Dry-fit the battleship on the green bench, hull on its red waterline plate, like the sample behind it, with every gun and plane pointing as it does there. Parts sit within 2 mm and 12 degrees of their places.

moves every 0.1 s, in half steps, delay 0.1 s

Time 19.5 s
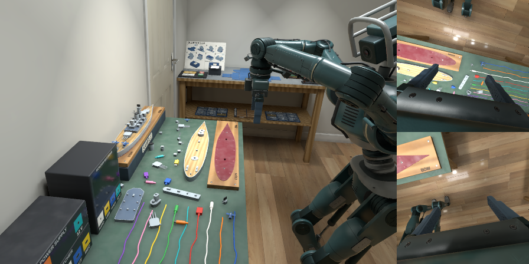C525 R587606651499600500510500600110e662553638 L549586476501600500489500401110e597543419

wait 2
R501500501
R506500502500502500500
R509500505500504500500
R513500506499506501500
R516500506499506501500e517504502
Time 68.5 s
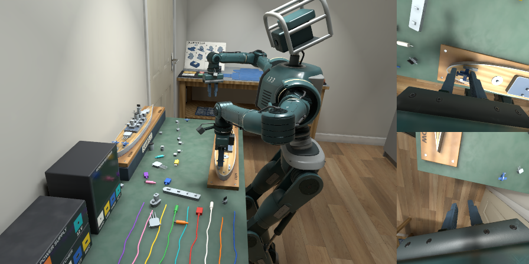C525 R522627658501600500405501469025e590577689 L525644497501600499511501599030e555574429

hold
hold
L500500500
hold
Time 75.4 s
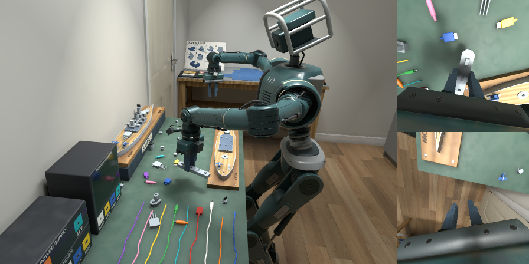C525 R522627658501600500405501469025e590577689 L497646490500600499562500579024e545572435

L562482608501546499500e452472545
L560482607501546499500e445470559
L562482608501546499500
L562480608500546500500
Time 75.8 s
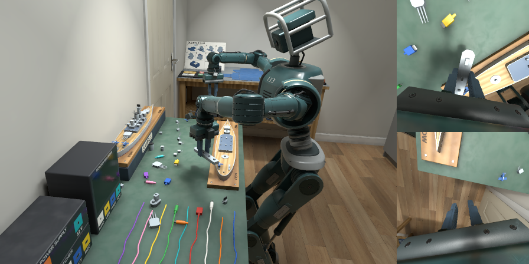C525 R522627658501600500405501469025e590577689 L510642512500600499584500554024e535566444

L562482608500546500500
L560482607501546499500
L560484607501546499500e453478608
L560496607501546499500e457484617
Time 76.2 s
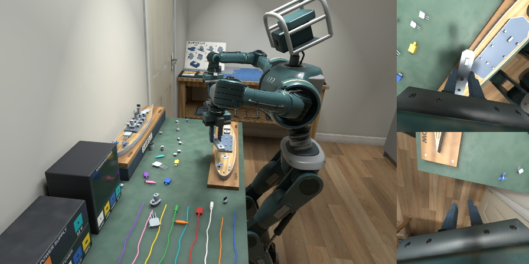C525 R522627658501600500405501469025e590577689 L523638535500600499597500523024e523562463

L559510603501544499500
L544532577501532499500
L525546547501520501500
L511536521
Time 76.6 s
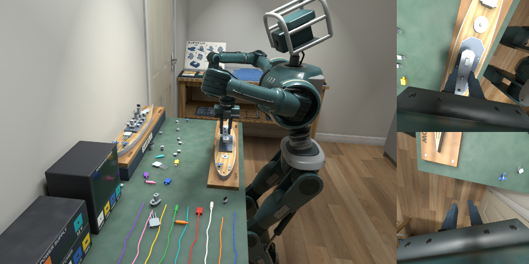C525 R522627658501600500405501469025e590577689 L535640555500600499600500493024e515561486

hold
hold
hold
hold
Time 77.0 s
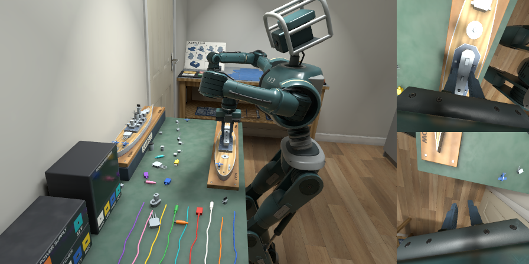C525 R522627658500600500405500469025e590577689 L536644558500600500599500490024e514564490

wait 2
L500504497500502500500
L498508496500506500500
L500512497
L501512499
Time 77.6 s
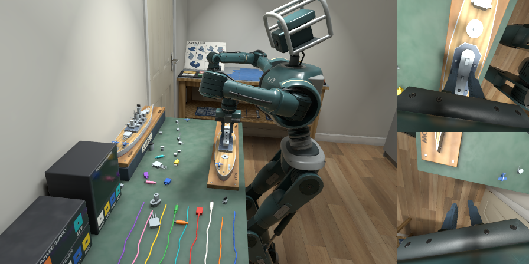C525 R522627658501600500405500469025e590577689 L536645557500600500599500488024e514564490

L500510500
L500508500
L499508499
L499506499
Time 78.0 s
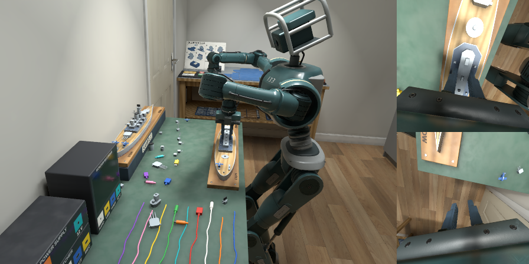C525 R523627658500600500405500469025e590577689 L536647557500600500599500488024e513565490

L499504499
hold
hold
L500502500500500500510
L500502500500500500509
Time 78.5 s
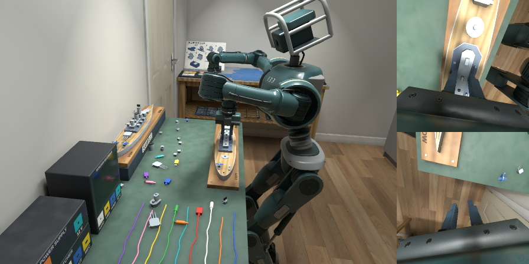C525 R523627658500600500405500469025e590577689 L536648557500600500599500488024e513566490

hold
hold
hold
hold
L500478500
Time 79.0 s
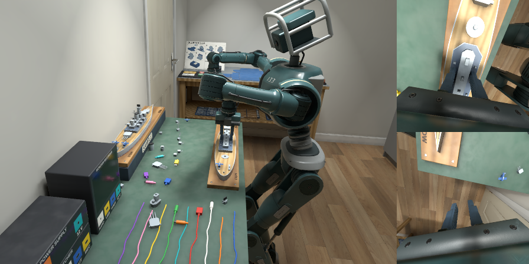C525 R522627658501600500405500469025e590577689 L536648557500600500599500488033e513566490

L496458499500496500500
L472454505500480500500
L448466510500460500492
L429486514500446500500e503492500
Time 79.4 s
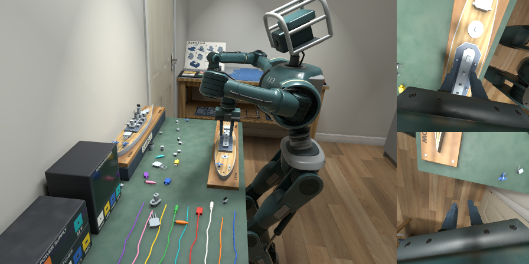C525 R523627658500600500405500469025e590577689 L534642557500600500600500493033e514563488

L420506515499440499500e499500507
L416516516500438500500
L417520518500436500500
L417522518500436500500
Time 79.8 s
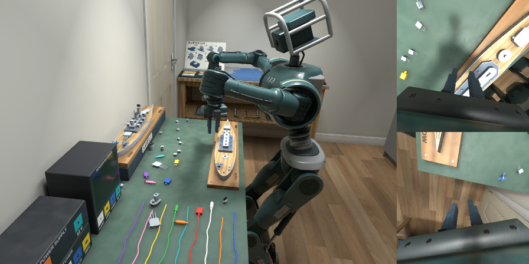C525 R522627658500600500405500469025e590577689 L518641560500600500594500534025e514563489

L416522516500436500500
L417522515501436501500
L417522515501436501500
L417526518501438501500
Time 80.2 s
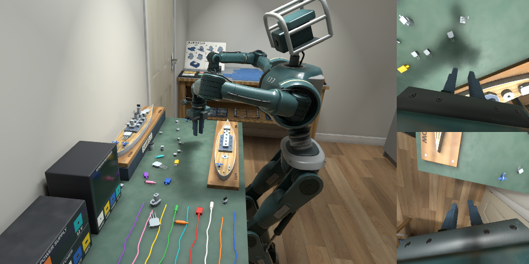C525 R522627658501600500405500469025e590577689 L501646564501600500569500573025e513567493

L420530518500440500500
L436538512500452500500
L455540508499466501500
L478528504500482503500
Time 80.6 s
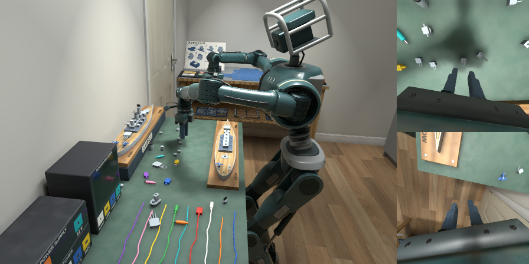C525 R522627658501600500405500469025e590577689 L485652567501600500533500594025e511574501

hold
L499500499
hold
hold
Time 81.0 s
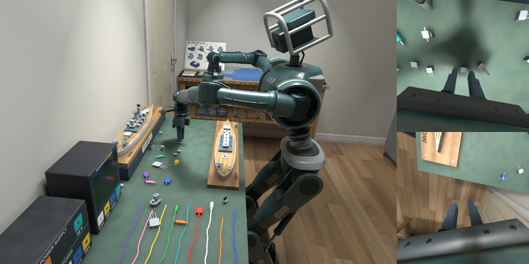C525 R522627658500600500405500469025e590577689 L482656568500600500525500597025e511576503

hold
L501510501
L501522501
L501528501
L501524501
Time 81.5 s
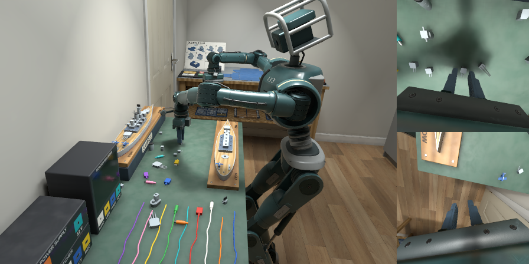C525 R522627658501600500405500469025e590577689 L482658568500600500525500597025e511577503

hold
hold
L500500500
L500500500500500500485
